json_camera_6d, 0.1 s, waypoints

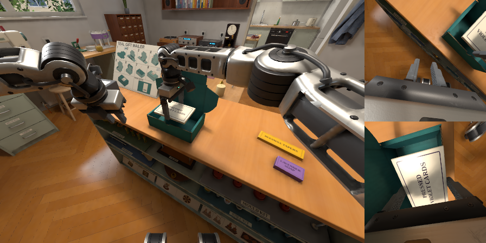R -34 -54 522, 2 72 70, -49 62 -62, 102. L -220 -7 413, 0 47 88, 100 1 0, 30. Base. Head 0 42. Camera 413, 0 -74 -67
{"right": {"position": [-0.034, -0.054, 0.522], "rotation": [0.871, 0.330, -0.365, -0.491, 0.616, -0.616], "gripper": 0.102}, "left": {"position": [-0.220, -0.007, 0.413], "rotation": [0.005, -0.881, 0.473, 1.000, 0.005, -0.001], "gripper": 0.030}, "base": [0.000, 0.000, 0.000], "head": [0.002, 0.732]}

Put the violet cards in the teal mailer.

{"right": {"position": [-0.024, -0.053, 0.536], "rotation": [0.870, 0.330, -0.365, -0.492, 0.616, -0.616], "gripper": 0.092}, "left": {"position": [-0.220, -0.008, 0.414], "rotation": [0.005, -0.881, 0.473, 1.000, 0.005, -0.001], "gripper": 0.030}, "base": [0.000, 0.000, 0.000], "head": [0.004, 0.729]}
